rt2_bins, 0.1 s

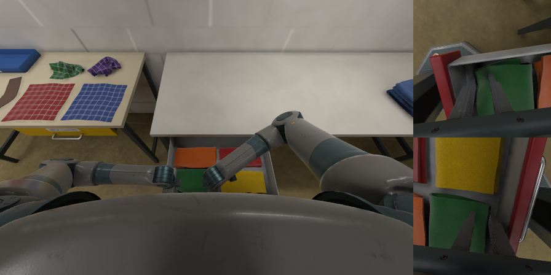R 235 -28 732, -3 0 -100, -100 1 3, 28. L 239 166 733, -3 0 -100, 100 0 -3, 28. Base. Head 0 62. Camera 119 1 1548, 47 0 -88, 0 -100 0

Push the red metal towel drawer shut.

0 128 128 133 128 128 128 199 128 127 133 128 128 128 198 128 128 128 128 128
